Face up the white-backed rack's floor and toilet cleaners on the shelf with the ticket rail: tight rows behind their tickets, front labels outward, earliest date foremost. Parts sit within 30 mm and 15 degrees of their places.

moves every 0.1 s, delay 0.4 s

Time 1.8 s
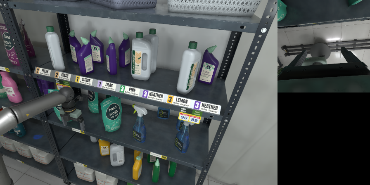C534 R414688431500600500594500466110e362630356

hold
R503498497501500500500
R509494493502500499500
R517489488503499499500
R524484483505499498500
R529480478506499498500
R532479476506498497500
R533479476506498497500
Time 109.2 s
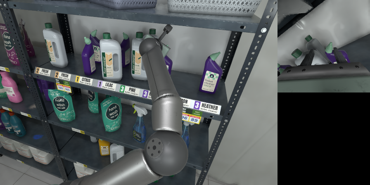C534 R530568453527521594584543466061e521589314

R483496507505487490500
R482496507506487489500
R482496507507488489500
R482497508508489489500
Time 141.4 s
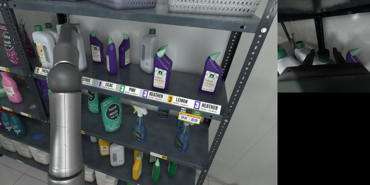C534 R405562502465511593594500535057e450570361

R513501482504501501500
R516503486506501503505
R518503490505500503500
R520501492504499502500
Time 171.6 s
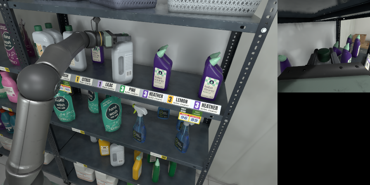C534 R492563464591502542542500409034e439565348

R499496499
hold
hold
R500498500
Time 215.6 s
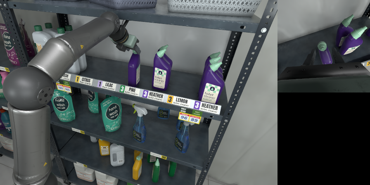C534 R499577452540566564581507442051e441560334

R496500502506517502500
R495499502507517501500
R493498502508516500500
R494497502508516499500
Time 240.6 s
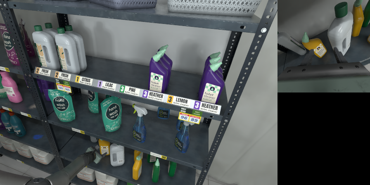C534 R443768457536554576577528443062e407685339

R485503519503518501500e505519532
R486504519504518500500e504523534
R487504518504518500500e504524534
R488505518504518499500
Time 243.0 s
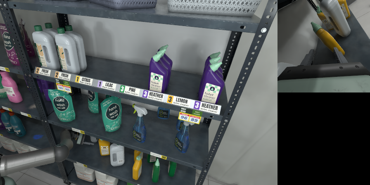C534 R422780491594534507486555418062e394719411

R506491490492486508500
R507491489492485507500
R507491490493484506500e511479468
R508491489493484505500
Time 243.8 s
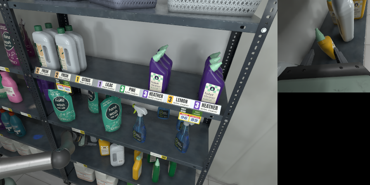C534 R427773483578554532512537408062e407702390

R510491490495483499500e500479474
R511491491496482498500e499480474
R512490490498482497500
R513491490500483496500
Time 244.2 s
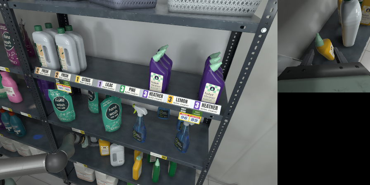C534 R431769478567560545535528411062e409690377

R514491490501483494500
R515492489504485491500
R515492489507487489500e498530460
R515492489509491488500
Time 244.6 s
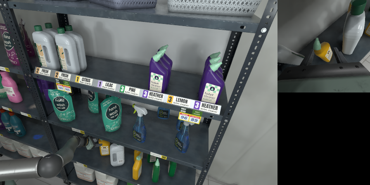C534 R436765474555559559559522422062e410682365

R516492489511497487500
R515493490511503486500
R514494491510508487500
R513495493508512488500
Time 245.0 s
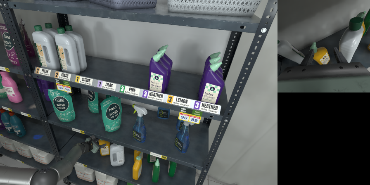C534 R443761469548547574577518439062e409686350

R512495494506515490500e495535503
R511495496504516492500e498527511
R510496496501517493500e501518517
R510496496500518494500e504508522
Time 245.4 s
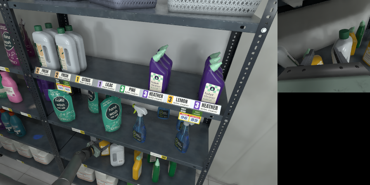C534 R450758465560525576576512436062e406707338

R509497497499518496500e508495529
R509496497498518497500e508494531
R509495497498518497500e504503528
R509496498498517499500
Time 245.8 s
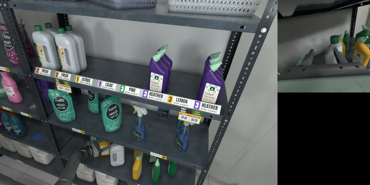C534 R455756463580513559559507419062e405719342

R508497498498516500500
R506497498498513500500
R503498499498509500500e502496518
hold
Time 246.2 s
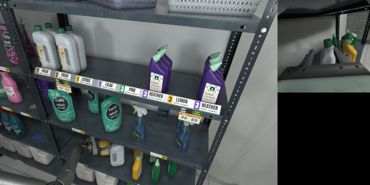C534 R459754462593510535535503406062e407719354

R500499500500501500500
hold
R500500501
R502500501
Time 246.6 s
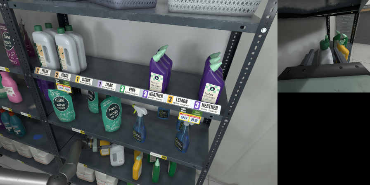C534 R461753462598510519519500402062e407719364

R510499501
R519499502
R526500504
R530501504
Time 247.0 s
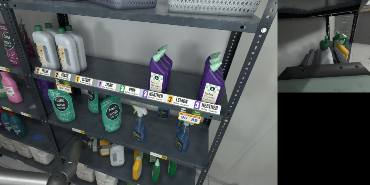C534 R461753462598511518518500402062e408718365

R526503504e500501508
R520504503e499505506
R512504501500500500500e499503503
R505504500
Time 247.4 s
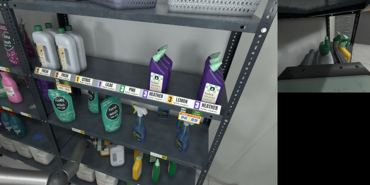C534 R471753463598510518518500402062e408717367

R501503501
hold
hold
R500499500500500500460
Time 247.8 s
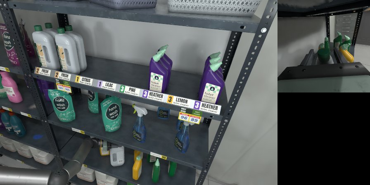C534 R478754464598510518518500402062e408718370

R500499500500500500460
R500500500500500500460
R500500500500500500490
R500497500500500500490
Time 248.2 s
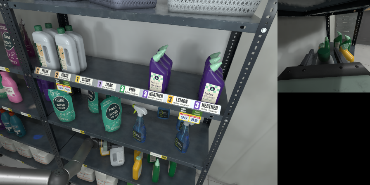C534 R479755465598510518518500402061e407718370

R500492500500500500490
R500489500
hold
R500495500
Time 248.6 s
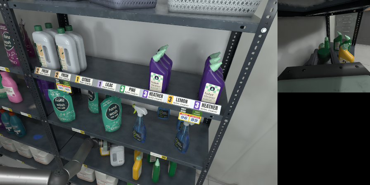C534 R479755465598510518518500402034e407718370

hold
hold
hold
hold
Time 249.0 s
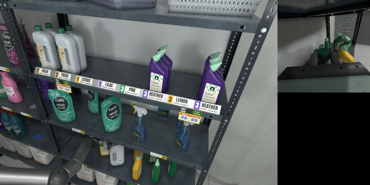C534 R479753465598511518518500402034e408716370

hold
R495492503499498500500
R491487506498496501500
R488486507498492503500
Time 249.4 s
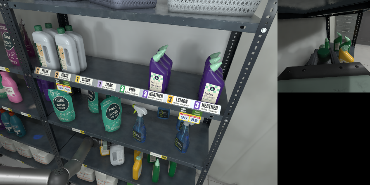C534 R479752465598511518518500402034e408716370

R487489507499487504500e502488479
R488491506499484504500e501489474
R489495504498483504500
R489498502498482503500
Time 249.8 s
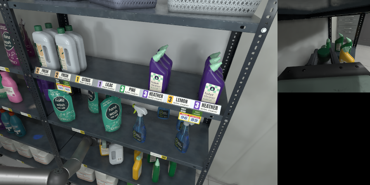C534 R476749467597512522523498403034e408714369

R489499501499482503500
R489500500499482503500e497493475
R488499499500482502500e495497473
R487498498501482501500
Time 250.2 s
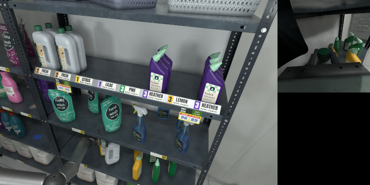C534 R471746469588519545546498411034e409708358

R486498498501482500500
R484497497501482500500
R482495497501482500500
R479493496502482499500
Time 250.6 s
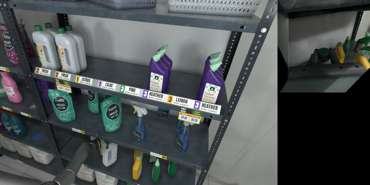C534 R465747469571522567568500427034e408705346

R477492495503483499500
R473490496504483499500
R468488498504483498500
R462487500503483498500
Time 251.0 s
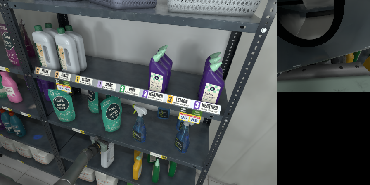C534 R458746467550520584586501449034e406706336

R457486502503483499500
R455489505502483499500
R455493507500483500500
R458498510499483500500
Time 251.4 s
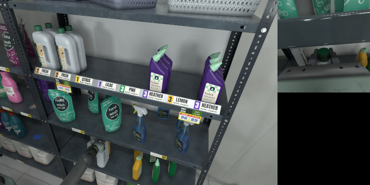C534 R445742465527514595596501473034e400716326

R463502511499482500500
R468506512499482500500e505509514
R473508512499482501500e507508519
R477509514499482501500e509506524
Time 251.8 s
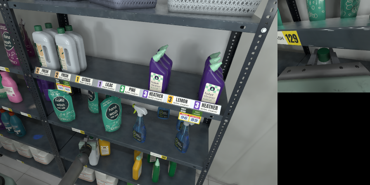C534 R425738467501513599600501499034e397720323

R480509517499482500500e512500530
R483510520500482500500e514496536
R485511521500483500500e514495540
R487512521501485500500e511496539
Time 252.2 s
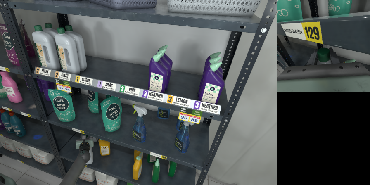C534 R411742472473515595596502527034e399724329

R488512520503487500500e509497539
R491512516503490501500e504502532
R495511510502494501500e502503523
R498508505501497500500e502499513
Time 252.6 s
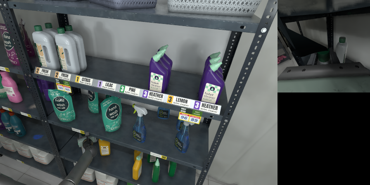C534 R403747481448515584585502552034e404724344

R499505501e502497506
R500502499e501498502
R501501499e501499501
R500500500
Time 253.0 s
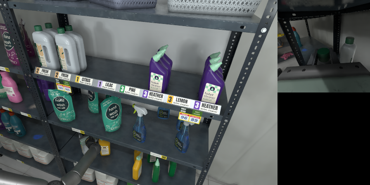C534 R400753487437511577578500563034e406724359

hold
hold
hold
R500500500501500500522
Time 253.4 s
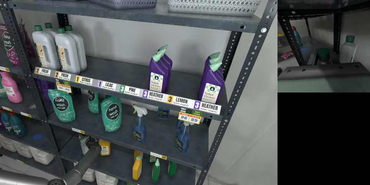C534 R400755487437511577577500563034e406724360

hold
hold
hold
R500499500
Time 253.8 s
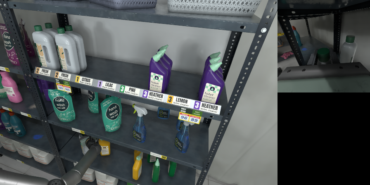C534 R400755487437511577577500563035e406724360

R499496500
R502495497
R508497491
R512498485
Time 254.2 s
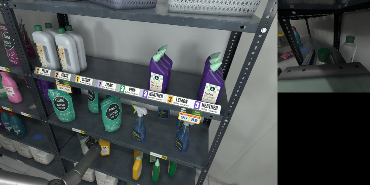C534 R400755487437510577577500563056e406724360

R514497481
R511497479498500500500
R503497477494500500500
R492498478490501499500
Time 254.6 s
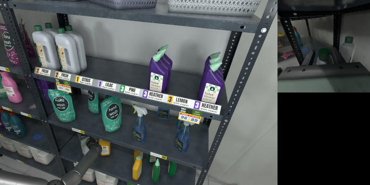C534 R402753484437510577577500563056e406723359

R482501482488502499500
R474503486486502499506
R469505489485502499500
R467508492485503499500
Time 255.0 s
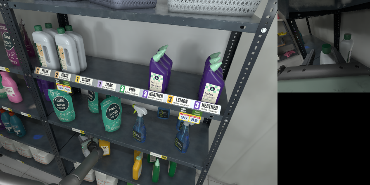C534 R405752475438515577578503563056e407719352

R467511495485504499500
R466513498485505499500
R465515499485506500500
R470515499487507500500
